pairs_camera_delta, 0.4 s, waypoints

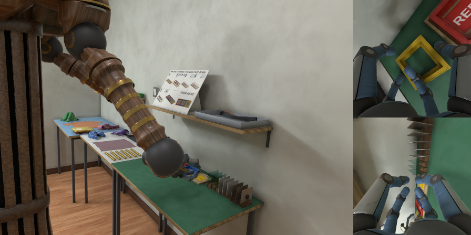R 93 268 1244, 74 31 60, -66 54 53, 28, tips 0 -24 179, 24 0 179, 0 24 178, -24 0 179. L -95 295 1798, 42 80 43, 52 18 -83, 116, tips 0 88 179, 70 0 179, 0 -47 179, 13 0 156. Base. Camera 627, 5 -98 -17

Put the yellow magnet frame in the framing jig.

R: position x=+0 y=+0 z=+0 grip=+1 thumb thumb_x=+0 thumb_y=+0 thumb_z=+0 index index_x=+0 index_y=+0 index_z=+0 middle middle_x=+0 middle_y=+0 middle_z=+0 ring ring_x=+0 ring_y=+0 ring_z=+0 | L: position x=+0 y=+0 z=+0 grip=-5 thumb thumb_x=+0 thumb_y=+0 thumb_z=+0 index index_x=+0 index_y=+0 index_z=+0 middle middle_x=-2 middle_y=+6 middle_z=+3 ring ring_x=+0 ring_y=+0 ring_z=+0 | base forward=+0 left=+0 turn_left=+0.0
